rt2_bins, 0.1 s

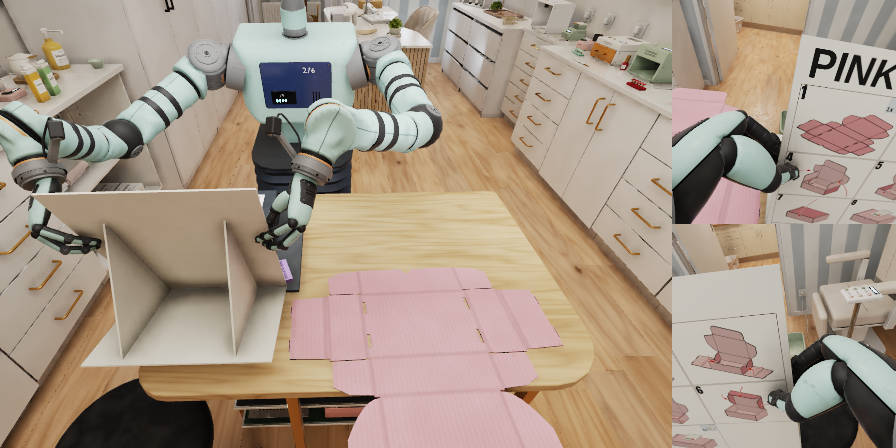R 679 -290 200, 9 75 -66, 91 -34 -25, 0, tips 11 32 102, 17 40 104, 3 43 104. L 680 -28 202, 8 -75 -66, -91 -32 25, 0, tips 11 -34 103, 18 -42 105, 4 -45 105. Base. Camera 1090 73 565, -77 2 -64, 3 100 0

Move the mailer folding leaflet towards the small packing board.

0 131 129 123 128 128 128 255 130 128 128 128 129 129 128 127 128 132 129 122 128 128 128 255 128 128 128 128 128 128 128 128 128 128 128 128
